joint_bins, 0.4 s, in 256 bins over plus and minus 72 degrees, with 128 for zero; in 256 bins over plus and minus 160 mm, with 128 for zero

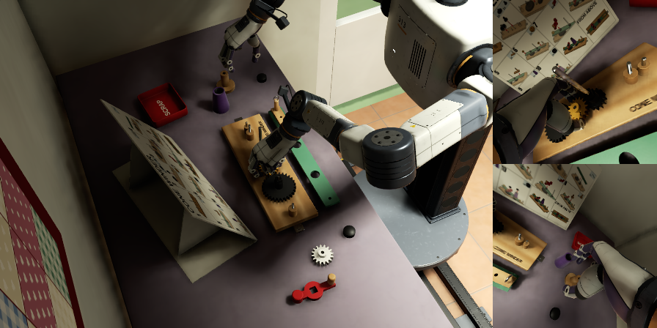R joints 97 74 -92 132 62 -73 62, 473 -274 151, 0 0 -100, 100 -1 0, 56, tips 15 11 125, 24 83 125, 6 82 125, -10 40 66, -21 39 60. L joints 98 18 -115 109 51 -71 105, 525 9 35, 0 0 -100, -100 -1 0, 43, tips 15 -17 124, 24 -77 126, 6 -74 125, -10 -40 60, -21 -40 54. Torso joints 619. Base. Camera 866 853 1252, -19 -57 -80, -92 39 -6

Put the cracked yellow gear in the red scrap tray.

128 128 128 128 128 128 128 150 128 128 128 128 128 128 128 128 128 128 128 128 128 128 128 128 128 128 128 129 128 128 76 128 128 128 128 128 128 128 128 128 127 127 127 128 127 127 128 128 128 128
